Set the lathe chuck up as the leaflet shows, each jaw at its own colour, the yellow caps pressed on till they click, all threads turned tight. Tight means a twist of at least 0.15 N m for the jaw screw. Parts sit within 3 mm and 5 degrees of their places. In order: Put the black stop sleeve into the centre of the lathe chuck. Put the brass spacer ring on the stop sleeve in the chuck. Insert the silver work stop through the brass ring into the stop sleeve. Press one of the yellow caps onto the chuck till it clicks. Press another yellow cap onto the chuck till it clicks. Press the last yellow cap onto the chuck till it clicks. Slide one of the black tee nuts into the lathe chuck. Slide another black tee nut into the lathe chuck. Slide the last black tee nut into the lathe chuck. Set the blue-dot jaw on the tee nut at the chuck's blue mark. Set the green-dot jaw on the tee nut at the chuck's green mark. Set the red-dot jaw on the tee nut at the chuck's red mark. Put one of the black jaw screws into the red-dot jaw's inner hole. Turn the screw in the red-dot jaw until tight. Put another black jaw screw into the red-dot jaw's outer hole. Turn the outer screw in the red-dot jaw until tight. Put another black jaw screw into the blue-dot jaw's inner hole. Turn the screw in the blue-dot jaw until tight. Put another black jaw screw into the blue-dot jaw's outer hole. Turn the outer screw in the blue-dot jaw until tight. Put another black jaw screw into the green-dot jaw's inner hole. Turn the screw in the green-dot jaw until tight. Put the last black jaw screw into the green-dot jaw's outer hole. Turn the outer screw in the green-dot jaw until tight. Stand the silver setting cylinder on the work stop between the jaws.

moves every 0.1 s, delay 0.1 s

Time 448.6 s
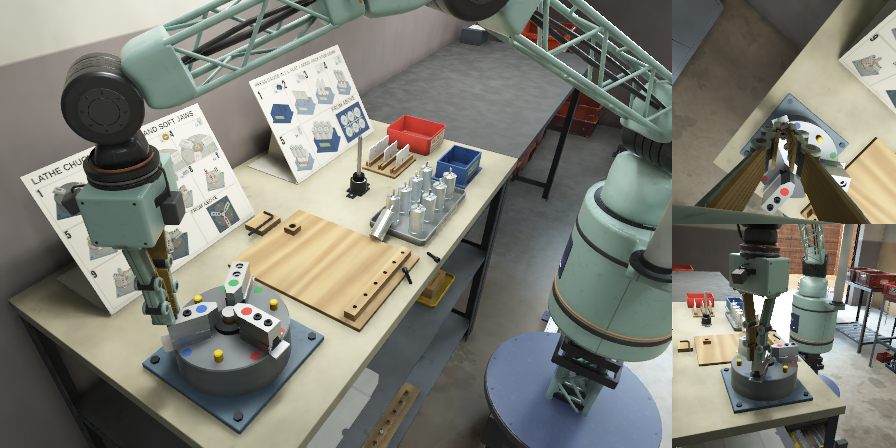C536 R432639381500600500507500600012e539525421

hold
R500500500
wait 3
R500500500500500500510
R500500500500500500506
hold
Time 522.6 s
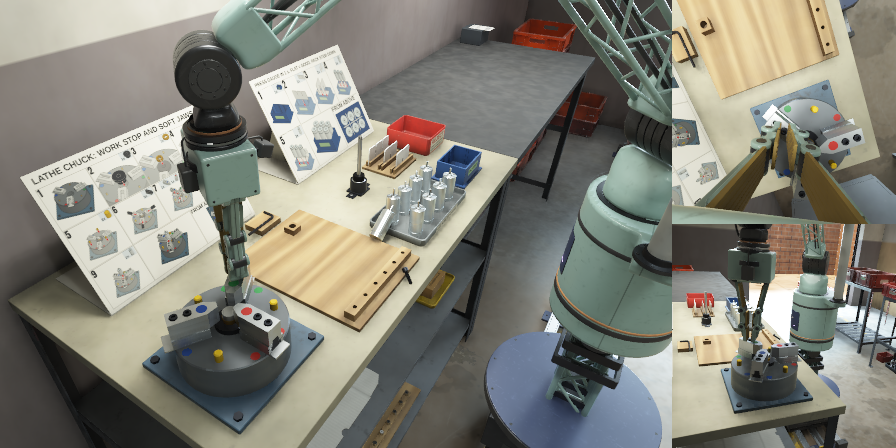C536 R456639407500600500546500411012e554495436

R500500500
hold
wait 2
R500500500500500500510
R500500500500500500506
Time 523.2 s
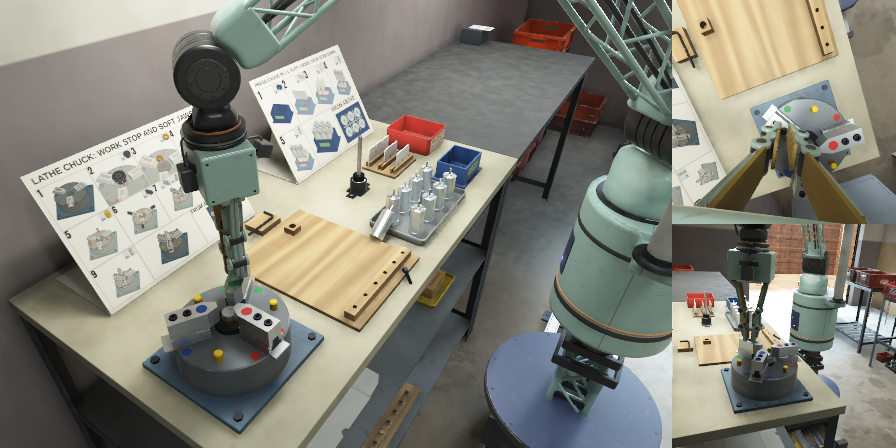C536 R456639407500600500546500411012e554495436

hold
hold
hold
R500499499
R500498499500498500500
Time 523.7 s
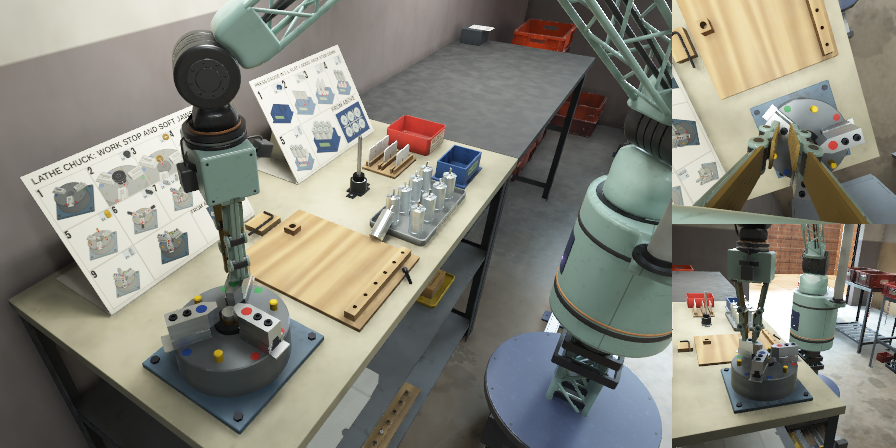C536 R456639407500600500546500411018e554495436

R500498499500485500500
R500499500500469500500
R500500500500460500500
R500500500500458500500
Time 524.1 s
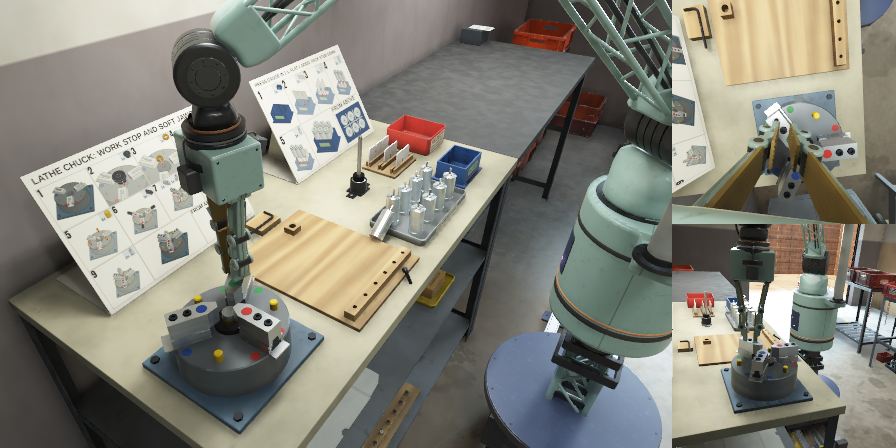C536 R456638407500600500575500434018e554495436

R500500500500458500500
R500500500500459500500
R500500500500459500500
R500500500500458500500
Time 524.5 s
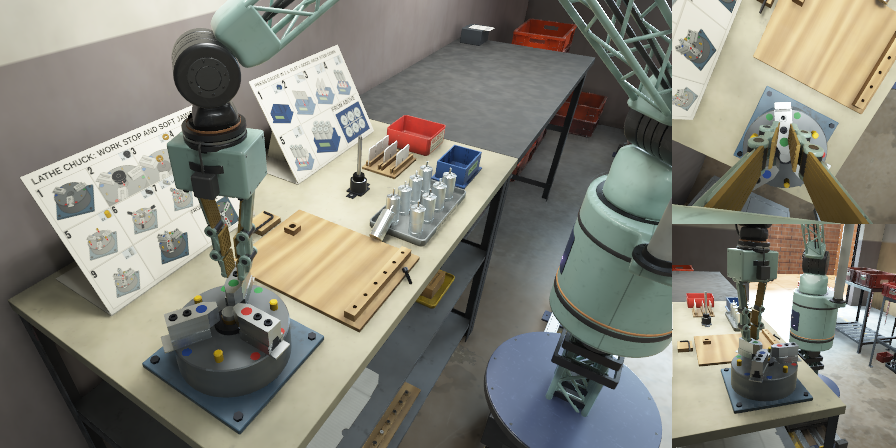C536 R456638407500600500599500489018e554495436

R500500500500458500500
R500500500500459500500
R500500500500459500500
R500500500500458500500
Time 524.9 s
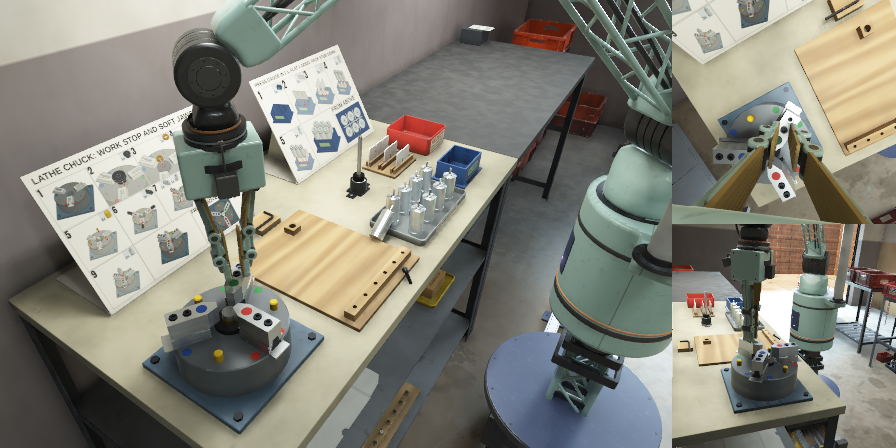C536 R456638406500600500588500548018e554495436

R500500500500458500500
R500500500500459500500
R500500500500459500500
R500500500500459500500
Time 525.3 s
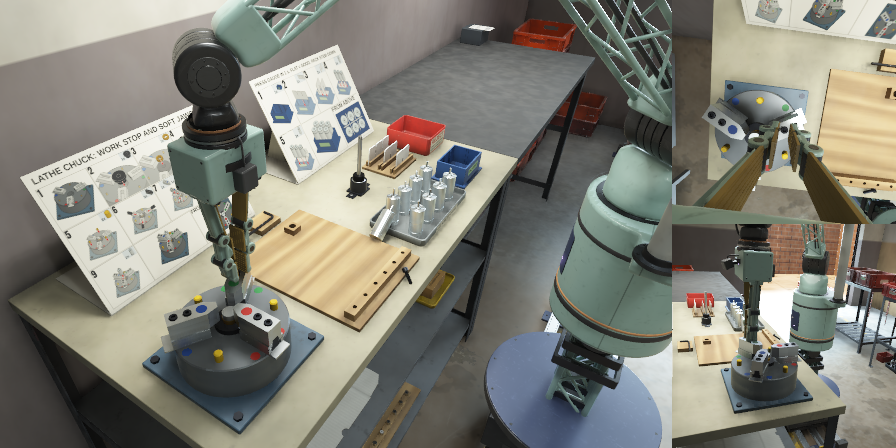C536 R456638406500600500544500590018e554495436

R500500500500458500500
R500500500500458500500
R500500500500459500500
R500500500500459500500
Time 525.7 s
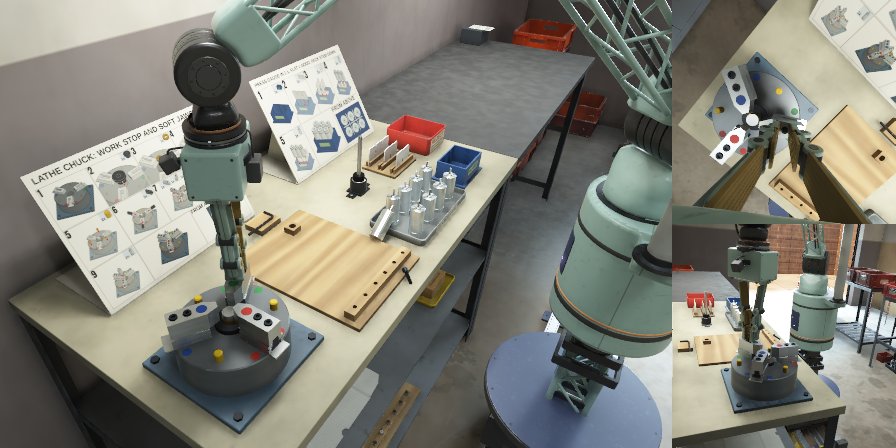C536 R456638406500600500485500599018e554495436

R500500500500458500500
R500500500500458500500
R500500500500459500500
R500500500500459500500
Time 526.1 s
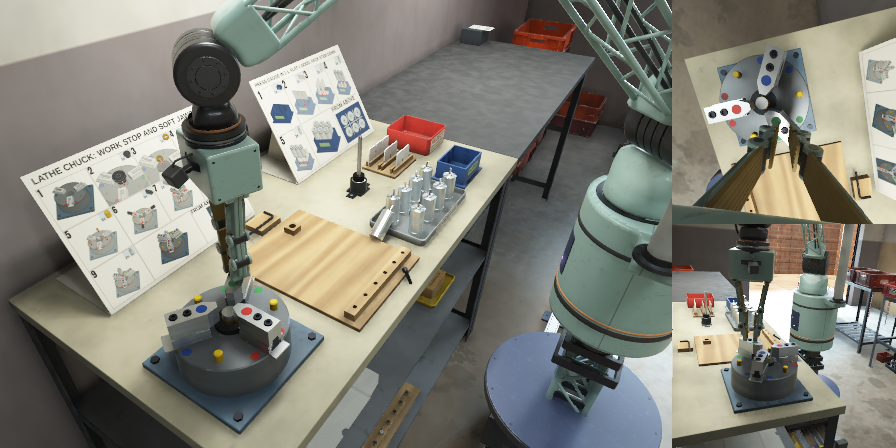C536 R456638406500600500431500572018e554495436

R500500500500459500500
R500500500500458500500
R500500500500458500500
R500500500500459501500
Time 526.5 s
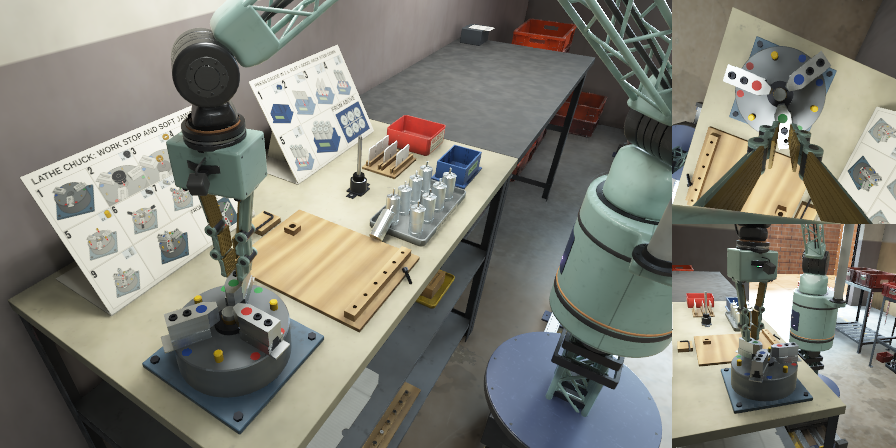C536 R456638406500600500402500519018e554495436

R500501500500465501500
R500502500500480500500
R500503500
hold
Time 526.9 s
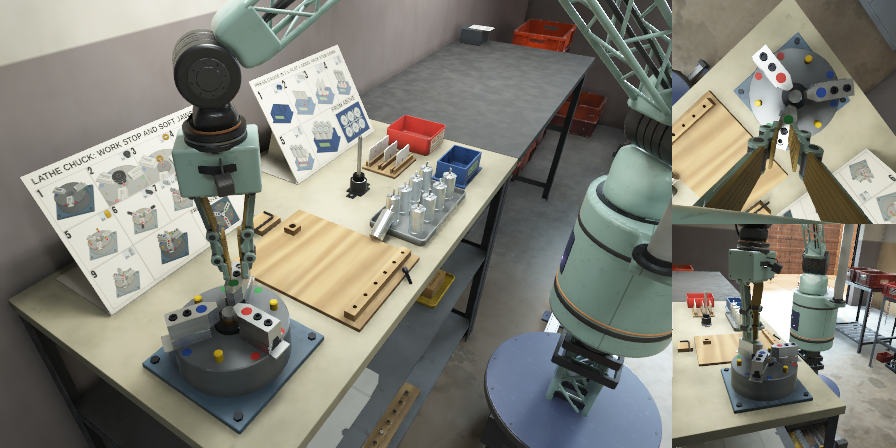C536 R456639406500600500401500486018e554495436

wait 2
R500501500500501500491
R500501500500500500491
R500501500500500500482
hold
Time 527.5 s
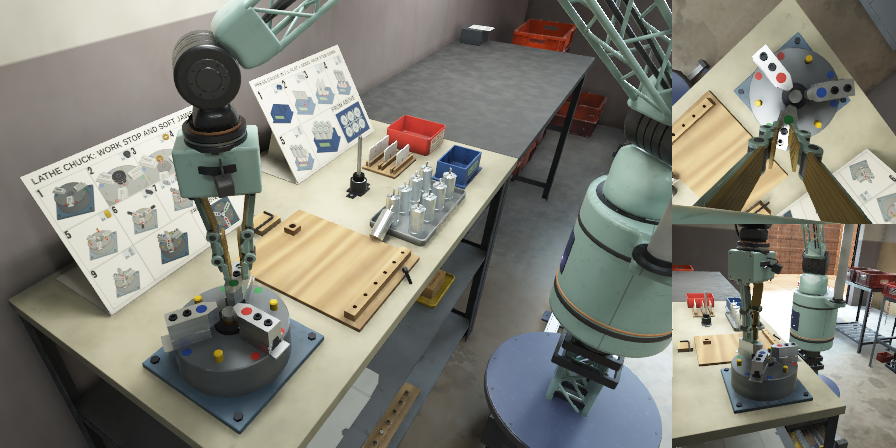C536 R456639406500600500401500486012e554495436

hold
hold
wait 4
R500500501500517500500
R500500501500534500500
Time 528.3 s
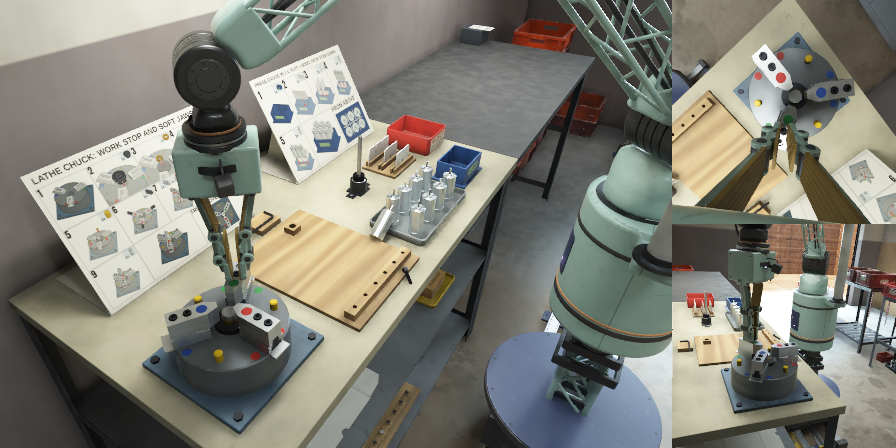C536 R456639406500600500401500488011e554495436

R500500500500542500500
R501501500500543500500
R501501500500543500500
R501501500500542499500
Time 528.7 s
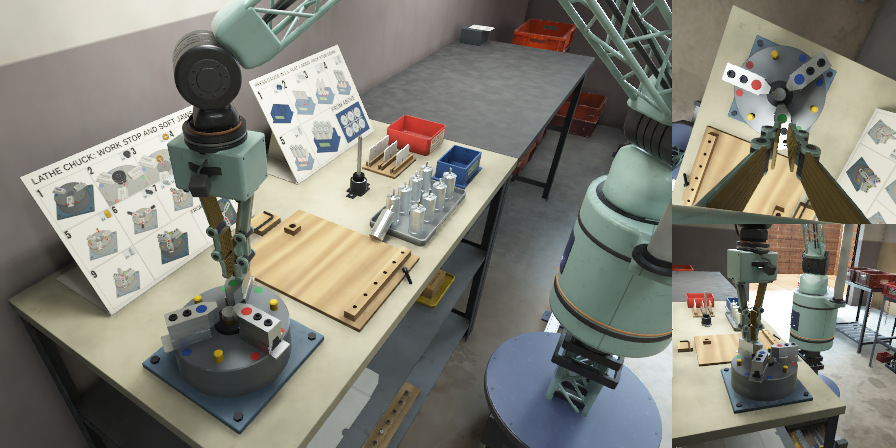C536 R456639407499600500408499540012e554495436

R500500499500541499500
R500500499500541499500
R500500499500542500500
R501500499500542500500
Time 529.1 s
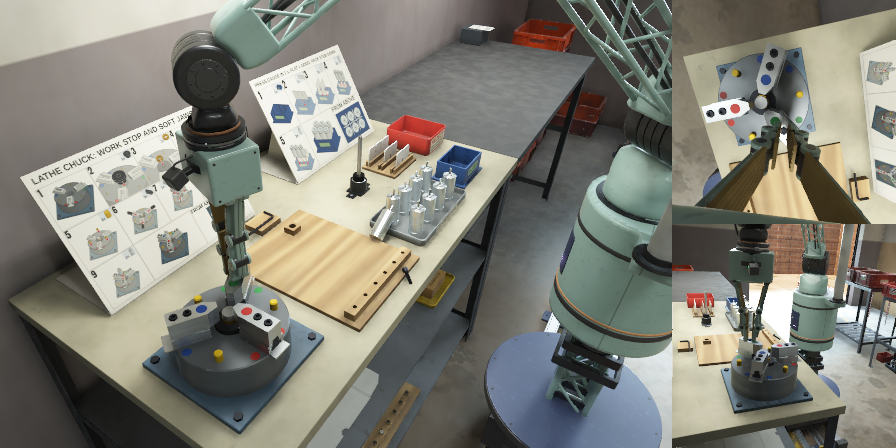C536 R456639407500600500454500589012e554495436

R501501499500535500500
R500501499499524500500
R500501499499517500500
R500501499500514500500
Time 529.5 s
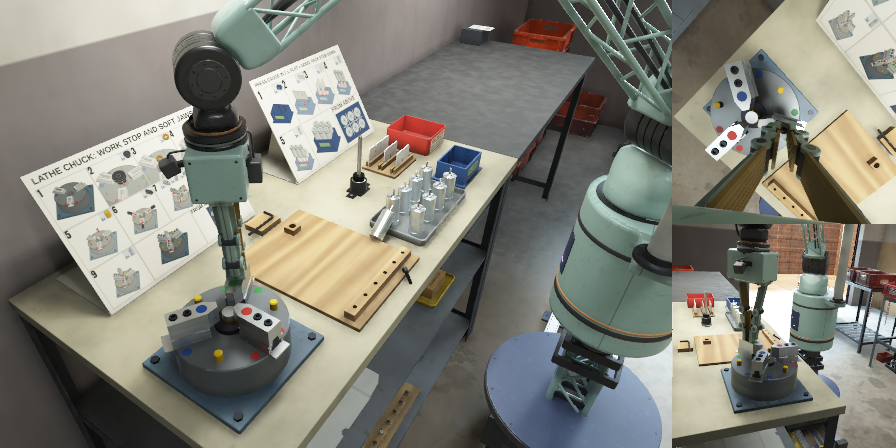C536 R456639407500600500494500600011e554495436

R500500499500513500500
R500500499500513500500
R500500499499513500500
R500500499500514500500
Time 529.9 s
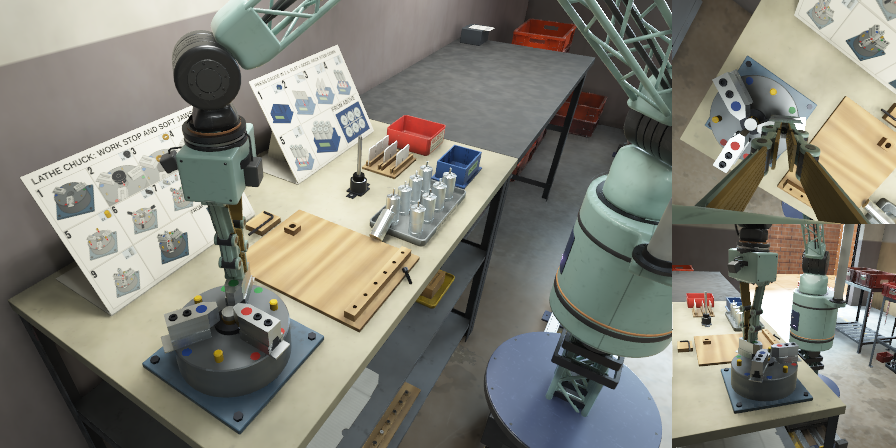C536 R456639407500600500515500599011e554495436

R499500499500523500500
R499500499500534500500
R500500499499538500500
R500501499499529500500
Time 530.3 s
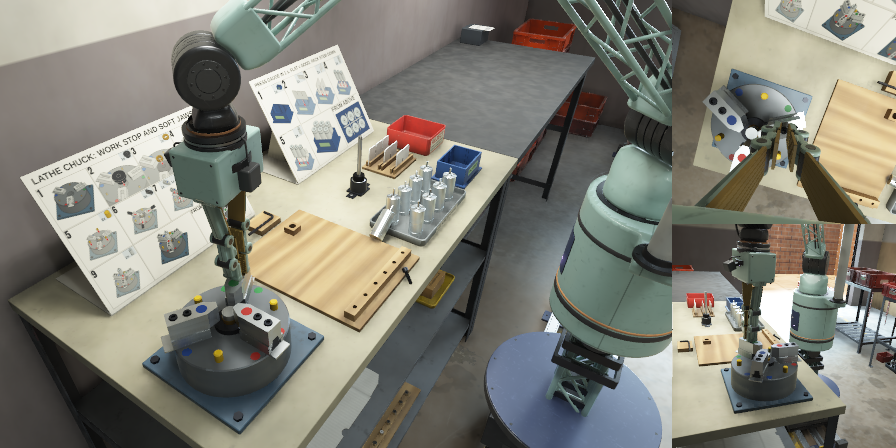C536 R456639407500600501546499589012e554495436

R500501500500520500500
R499500500500515500500
R499500500500514500500
R499500500500513500500
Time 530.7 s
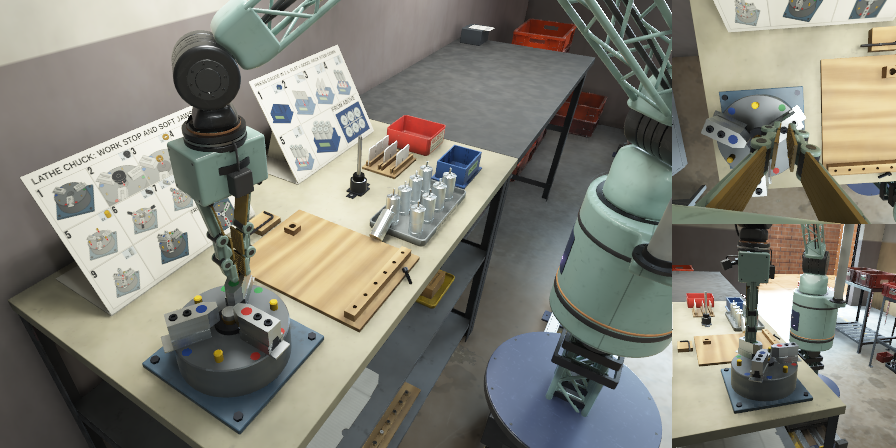C536 R456639406500600500575500566012e554495436

R500501500500513500500
R500501500500514501500
R500500500500519500500
R500500500500529500500
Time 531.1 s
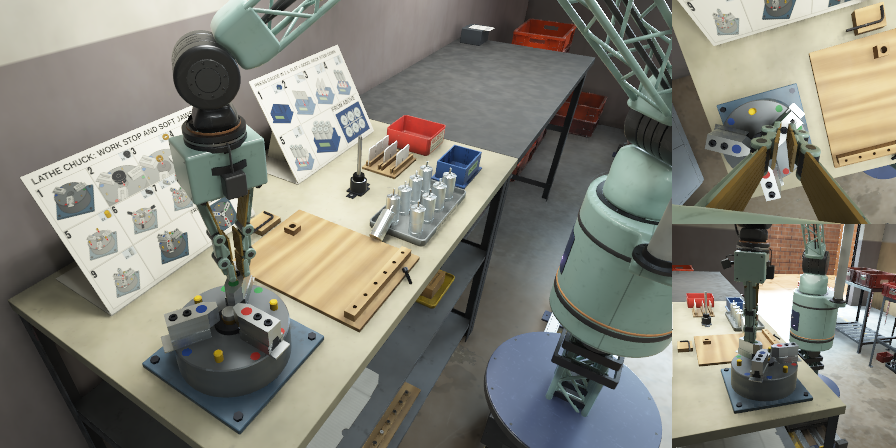C536 R456639407499600500587501549011e554495436

R500500500500537500500
R500500500500541500500
R500500500500543500500
R500501500500539500500
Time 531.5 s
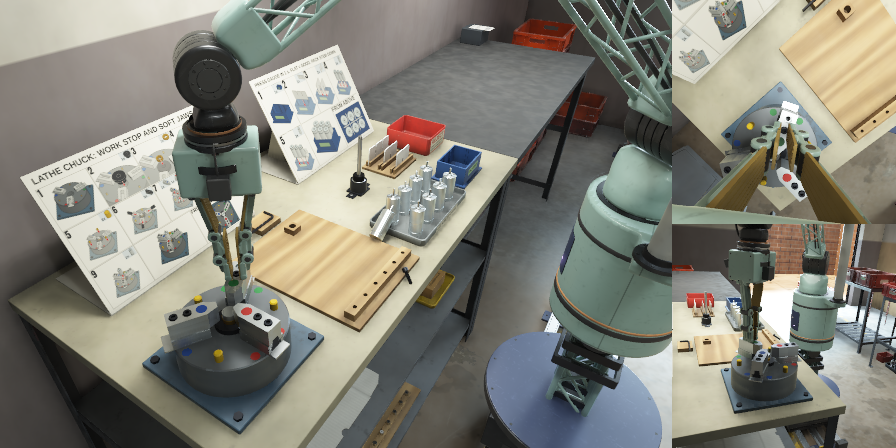C536 R456639406500600500600500497012e554496436

R501501500500529500500
R501501500500519500500
R501501500500515499500
R501500500500514500500
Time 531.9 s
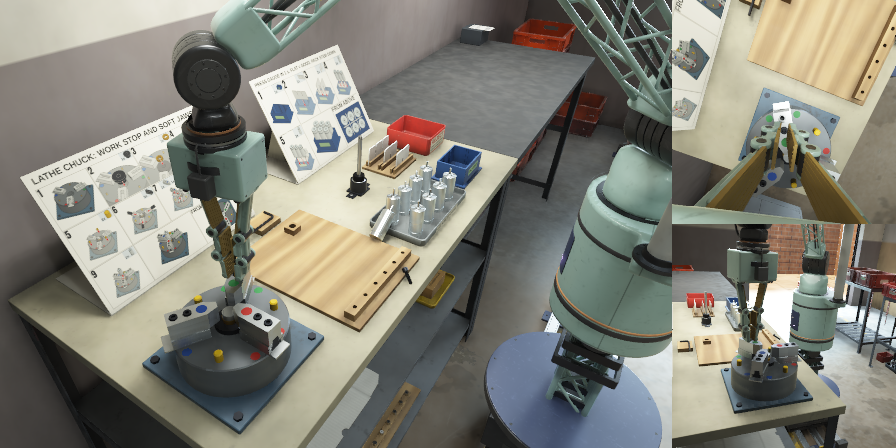C536 R456639407500600500592500462012e554495436

R501500500500513500500
R501500500500513500500
R501500500500513499500
R501500500500518499500
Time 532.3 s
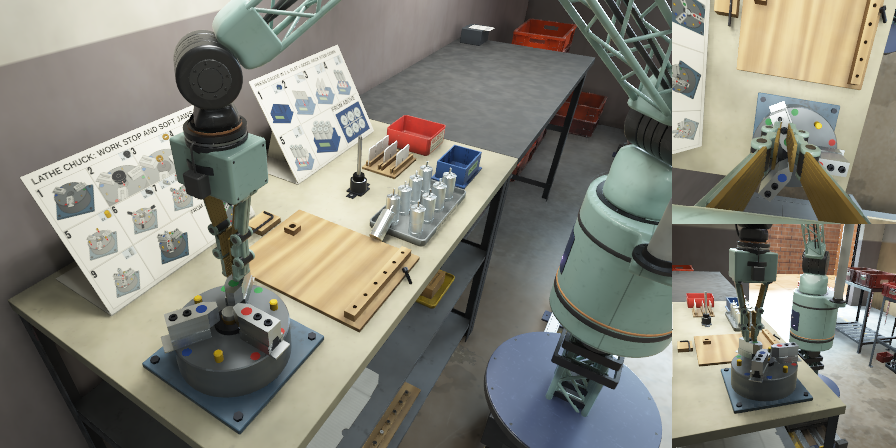C536 R456639407499600500581500442011e554495436

R501500499500529500500
R501500499500537500500
R501500499500529500500
hold
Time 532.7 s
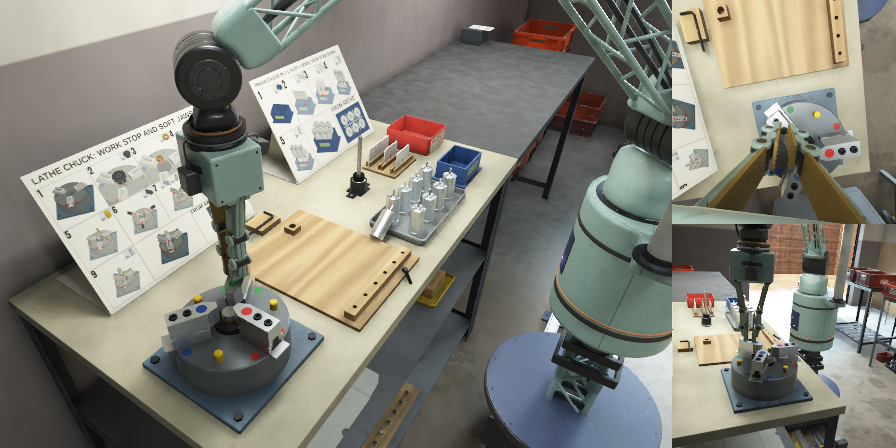C536 R456639407500600500550500414012e554495436

hold
hold
R500500500500500500500
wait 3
R500500500500500500510
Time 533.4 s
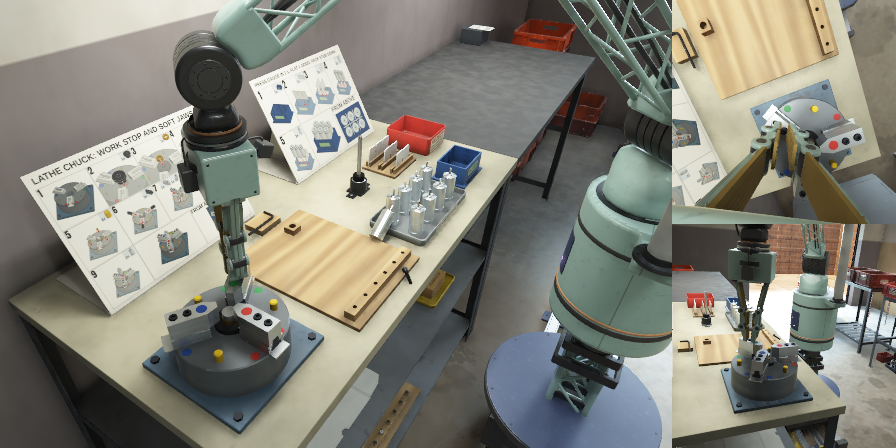C536 R456639407499600500546501411012e554495436

R500500500500500500506
hold
hold
hold
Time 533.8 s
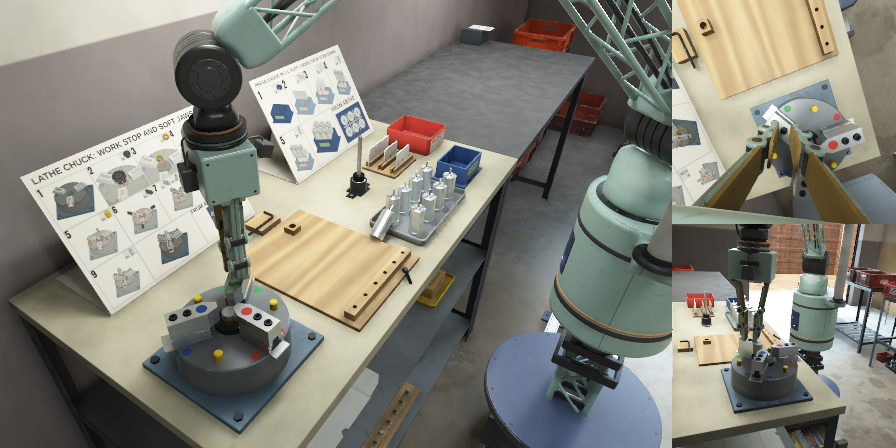C536 R456639407499600500546501411018e554495436

R500499499
R500498499499496499500
R500498499499481499500
R500499500500467500500
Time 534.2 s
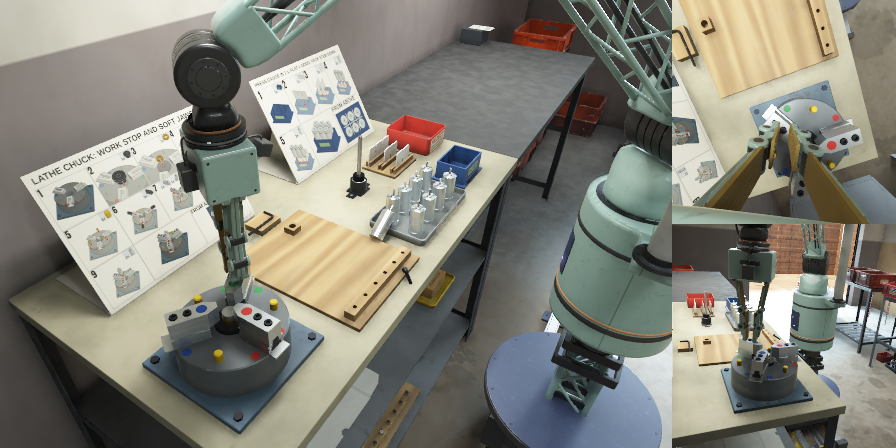C536 R456638407500600500556500417018e554495436

R500500500500460500500
R500500500500458500500
R499500501500458500500
R500500500500458500500
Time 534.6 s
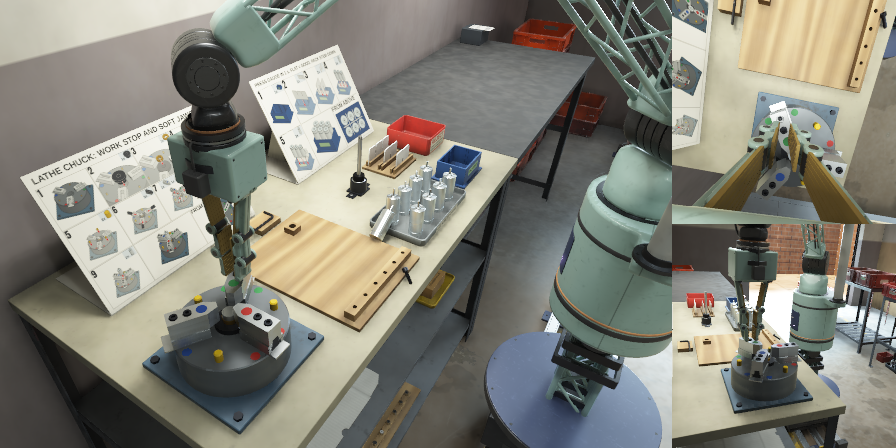C536 R456638407500600500593500463018e554495436

R500500500500458500500
R500500500500459500500
R500499500500459500500
R500500500500458500500
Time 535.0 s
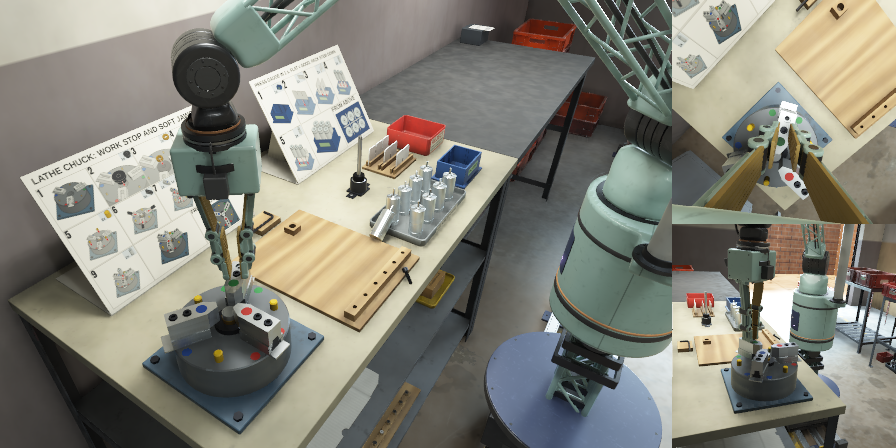C536 R456638407500600500597500523018e554495436

R500501500500458500500
R500500500500459500500
R500499500500459500500
R500500500500459500500
